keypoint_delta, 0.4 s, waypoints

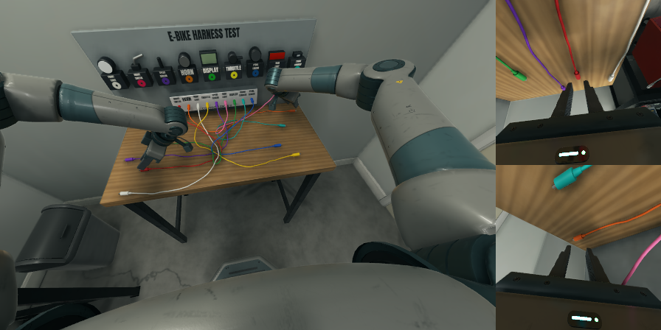R 229 497 761, 49 71 51, -72 0 69, 37. L -402 506 382, -70 71 -7, 10 0 -100, 28. Base. Camera 556, 0 81 59, 100 0 0

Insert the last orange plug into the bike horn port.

R493525519515500464533500480 L492532500500500500500500500 B500500500
